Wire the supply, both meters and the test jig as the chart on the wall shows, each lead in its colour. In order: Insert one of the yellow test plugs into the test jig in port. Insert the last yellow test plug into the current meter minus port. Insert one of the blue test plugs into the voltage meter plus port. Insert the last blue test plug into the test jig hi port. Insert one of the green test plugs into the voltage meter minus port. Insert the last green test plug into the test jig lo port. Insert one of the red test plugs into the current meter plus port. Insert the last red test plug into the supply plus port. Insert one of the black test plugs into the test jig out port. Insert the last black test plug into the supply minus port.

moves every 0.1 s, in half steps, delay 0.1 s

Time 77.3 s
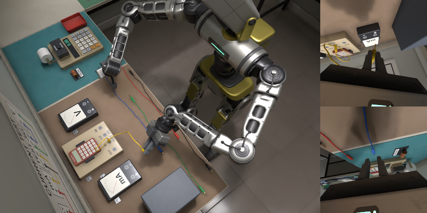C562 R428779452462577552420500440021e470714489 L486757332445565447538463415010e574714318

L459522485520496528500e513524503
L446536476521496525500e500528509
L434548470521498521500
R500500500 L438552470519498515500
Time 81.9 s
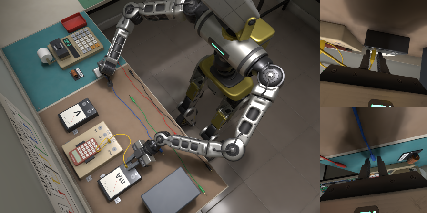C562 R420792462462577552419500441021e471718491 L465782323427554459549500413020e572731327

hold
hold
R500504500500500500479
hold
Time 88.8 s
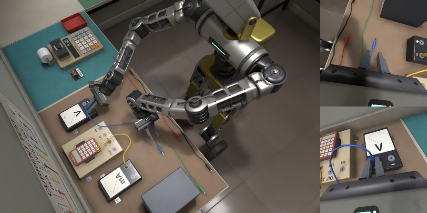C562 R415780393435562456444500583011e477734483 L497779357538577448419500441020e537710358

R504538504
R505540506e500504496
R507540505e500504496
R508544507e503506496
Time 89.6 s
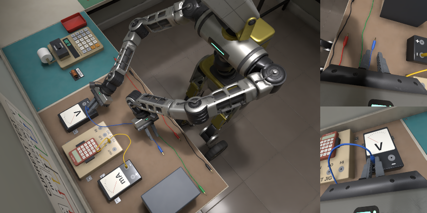C562 R415782393434560455444500583011e477735484 L497779357538577448419500441020e537711358

hold
hold
R500500500
hold
hold
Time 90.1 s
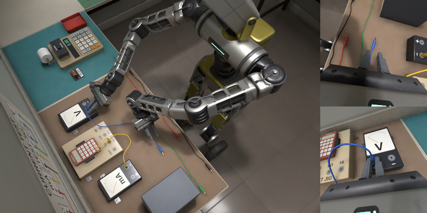C562 R415782393434560455444500583011e477735484 L497780356538577448419500441020e537710358

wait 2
R500500500500500500510 L514516482500504500500
L525534465500508500500
L532548455500510500500
L528552457500510500500
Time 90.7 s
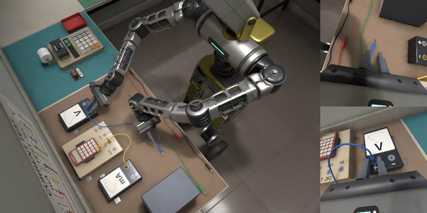C562 R415782393434560455444500583021e477735484 L499783353536577447417500444020e539712354

L521546470
L513534485
L504518494
hold
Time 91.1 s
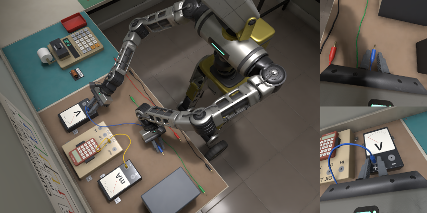C562 R415782393434560455444500583021e477735484 L504793346534577445415500447020e543716349

R499502498
L500504500500500500480
hold
L500504500
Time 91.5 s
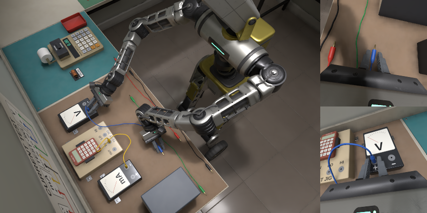C562 R415782393434560455444500583021e477735483 L504793346534576445415500447018e543716349

hold
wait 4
R512488510 L498478501501500502500
R526474521503500501500 L496450502501500506500
R539456530508498503500 L487420506496496515500e502442472
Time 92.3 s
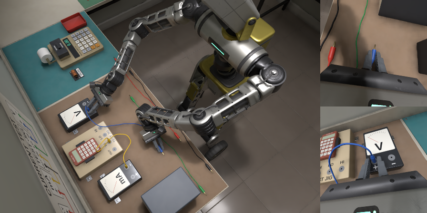C562 R416781394434560455444500583021e477734485 L504792346534577445415500448010e543715348

R548444534514498506500 L478408509495494522500e503434474
R542444535521496510500 L470412512494492529500e506442477
R529452532529494513500 L467424514494490534500e505452484
R518466531533494513500 L463442516495490536500e503462492
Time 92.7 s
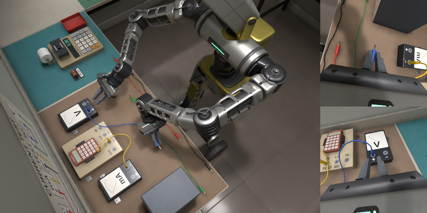C562 R425770401432561460442489581021e477730494 L500773348522580444418484445010e544703342

R512482530535494512500 L461458517497490535500
R509490531537494511500 L462472519498490537500
R507492532536494509500 L462480519501490538500
R507494532535494507500 L462488519502490537500
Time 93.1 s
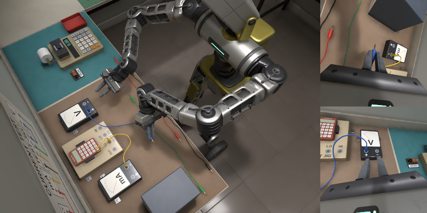C562 R428764408428563473441463572021e475725495 L491763351504582443431461439010e544696341

R506494530534494506500 L461492519504488536500
R507496532535492503500 L461494521506488535500
R507496532535492503500 L463494520506490535500
R507498532536492500500 L464494522509490536500
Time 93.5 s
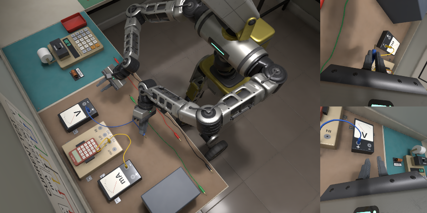C562 R430763415426566486439443556021e474723495 L483761356487582445449446433010e544697341

R505498533536492500500 L463494520511490535500
R505498533535492498500 L463494520512490534500
R507498532536492496500e492482497 L463494520515492535500
R507496532535492494500 L465494519515492535500e503508496
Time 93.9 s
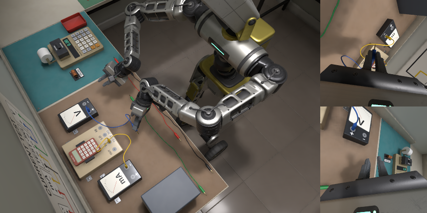C562 R431763422426567499437431535021e473720495 L475759360469580449471441425010e544698341

R507498532535492494500 L467494519517492534500e505506493
R508500534534492492500 L466494521519494533500
R508500534533490490500 L465494519519494531500
R507496532532490489500 L465494519523494529500
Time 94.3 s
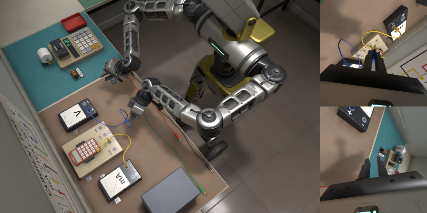C562 R433762430429569513432428511021e472717494 L467758365451576457490446416010e545701340

R507498532531490487500 L465496519525496528500
R508500534531490485500 L461500517527496527500
R508500534531490485500 L456506515528498526500
R507500532530490483500 L449512514529498523500
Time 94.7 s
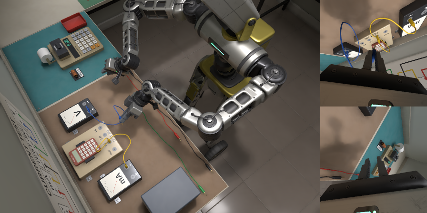C562 R435762437434571525425435488021e471715495 L459757369437571468504462408010e546706339

R507500532531490481500 L442520513532498520500e496530515
R508500534528490480500 L427534509532500515500e488532530
R510500533525488479500 L417548503528500511500e480538550
R510500533526488476500 L426554499521500507500e475534559
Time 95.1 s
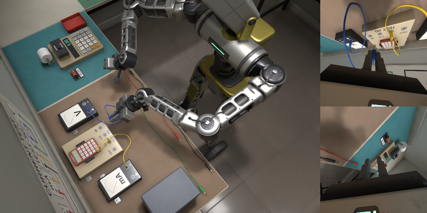C562 R436761445442573536419451468021e471712496 L445762371427566483510486401010e546713343

R508500534524488477500 L442552500518500505500
R508500534524488477500 L464544500511500504500
R510500533523488475500 L482532500
R509500531519488475500 L494516501
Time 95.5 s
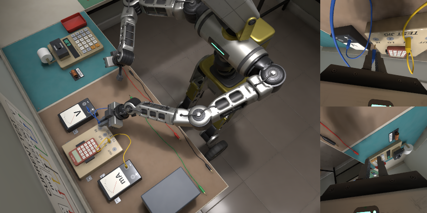C562 R438762452451575545416474453021e471710498 L432773371424565492510500401010e541720355

R508500530516488474500 L500506500502500499500
R507500523514490478500
R504500518510492484500
R503500510
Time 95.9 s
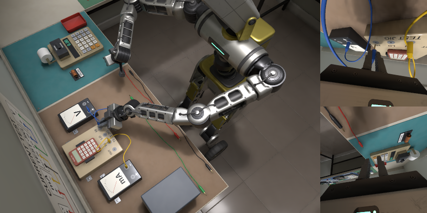C562 R440762458461577551418496443021e472709501 L432775371424565493510501401010e541721357

hold
R500500500500500500500
R500500500
hold
L498502501498500501500
L498506501497500504500
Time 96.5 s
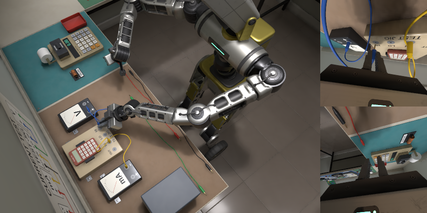C562 R440762460463577552419500442021e472708502 L432775371424565493510501401010e541721357

L498510501
L500512500
L500512500
L500512500
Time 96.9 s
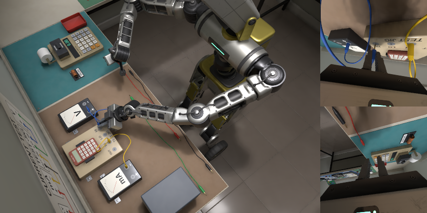C562 R440761460463577552419500442021e472708502 L431777371423564492510500401010e541722358

L500512500
L500512500
L500514500
L503514501
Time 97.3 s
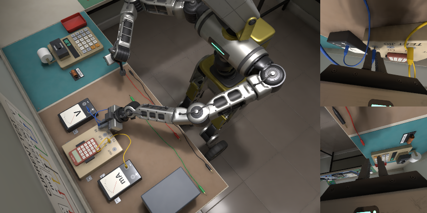C562 R440761460463577552419500442021e472708502 L431779371423563492510500401010e541723359

L503514501
L503518501
L503520501
L504522500
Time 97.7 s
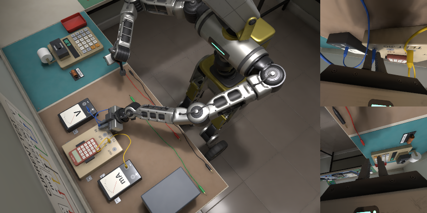C562 R441761460463577552419500442021e472708502 L431780371422563492510499401010e541724360

L505522502
L507526501
L507532501
L507536501
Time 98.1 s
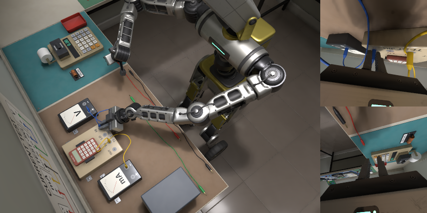C562 R441761460463577552419500442021e472708502 L431781371422562492510499401010e541725361

L509542500
L497504499499500498500
L497502499501500497500
hold
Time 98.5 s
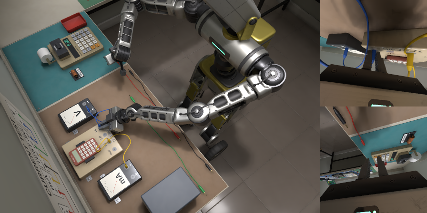C562 R441762460463577552419500442021e472708502 L431782371421560491510499401010e541726360

hold
hold
hold
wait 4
L500500500500500500511
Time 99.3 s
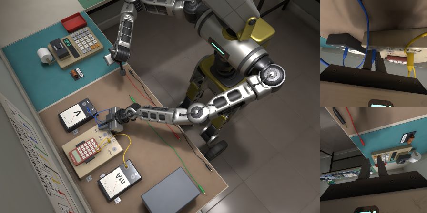C562 R440761460463577552419500442021e472708502 L431782371421561492510500400010e541725360

hold
L502498499
L514488502
L530474503
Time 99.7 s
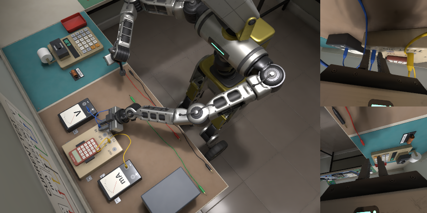C562 R440762460463577552419500442021e472708502 L431781371421561492510500400021e541725360

L547456501496500500500
L561440501490498498500
L568436493484498495500
L571440481476498492500e523460442
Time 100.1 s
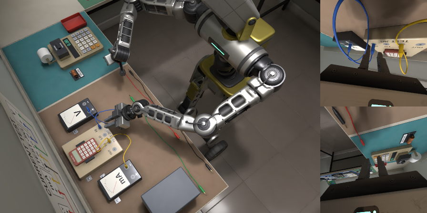C562 R440761460463577552419500442021e472708502 L441772372422561489511496401021e547724346

L576452465470496488500e523456446
R503500496 L580468454468496485500e525460452
R514498475501500502500 L583476446467496483500
R530494452503500501500e482496455 L584480443468496480500
